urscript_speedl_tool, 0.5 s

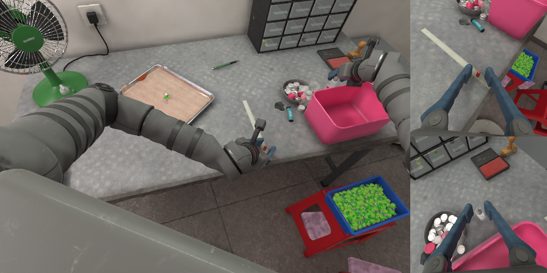R 498 577 656, 12 72 68, 99 0 -17, 28. L 200 641 386, 54 64 55, 71 0 -70, 32. Camera 664, 0 83 55, 100 0 0

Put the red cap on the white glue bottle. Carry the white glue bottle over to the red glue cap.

speedl(in_tool([0.000, 0.000, 0.000, 0.00, 0.00, 0.00]), a=5) # right
rq_move(235) # right
speedl(in_tool([0.000, 0.000, 0.000, 0.00, 0.00, 0.00]), a=5) # left
rq_move(255) # left
